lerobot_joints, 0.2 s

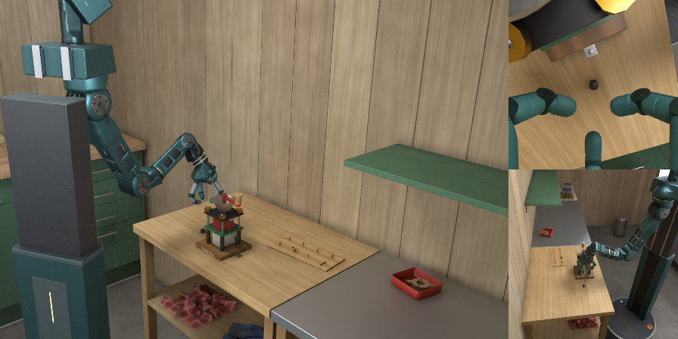R joints 19 22 95 -36 -95 -127, 476 -201 988, 0 0 -100, -14 99 0, 40, tips 0 -28 136, 24 14 137, -24 14 136. Torso joints 802. Base. Camera -1236 -938 1766, 90 28 -33, 31 -95 2
{"j1.pos": 18.5, "j2.pos": 21.8, "j3.pos": 94.8, "j4.pos": -35.5, "j5.pos": -95.1, "j6.pos": -126.8, "grip.pos": 27, "thumb_x.pos": 0.0, "thumb_y.pos": -28.0, "thumb_z.pos": 136.1, "index_x.pos": 24.4, "index_y.pos": 14.1, "index_z.pos": 136.6, "middle_x.pos": -24.5, "middle_y.pos": 14.1, "middle_z.pos": 136.1, "t1.pos": 802.2, "forward.pos": 0.0, "left.pos": 0.0, "turn_left.pos": 0.0}

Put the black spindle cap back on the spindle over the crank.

{"j1.pos": 16.3, "j2.pos": 21.5, "j3.pos": 84.2, "j4.pos": -37.1, "j5.pos": -89.7, "j6.pos": -115.6, "grip.pos": 27, "thumb_x.pos": 0.0, "thumb_y.pos": -28.7, "thumb_z.pos": 136.3, "index_x.pos": 24.6, "index_y.pos": 14.3, "index_z.pos": 136.8, "middle_x.pos": -24.4, "middle_y.pos": 14.5, "middle_z.pos": 136.0, "t1.pos": 802.2, "forward.pos": -0.1, "left.pos": 0.0, "turn_left.pos": 0.0}
